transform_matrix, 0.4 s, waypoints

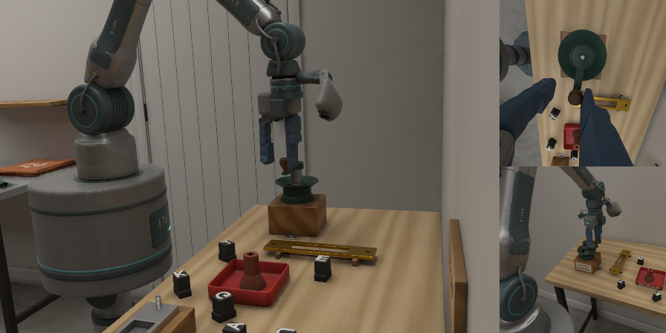R 511 -157 1051, 1 0 -100, 90 -43 1, 45. Camera 571 -1199 1255, -14 97 -20, 99 13 -6
matrix: 0.428 0.904 0.012 0.511 0.904 -0.428 -0.003 -0.157 0.002 0.012 -1.000 1.051; gripper: 0.045

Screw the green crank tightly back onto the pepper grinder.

matrix: 0.576 0.817 -0.007 0.496 0.817 -0.576 -0.005 -0.153 -0.008 -0.003 -1.000 1.051
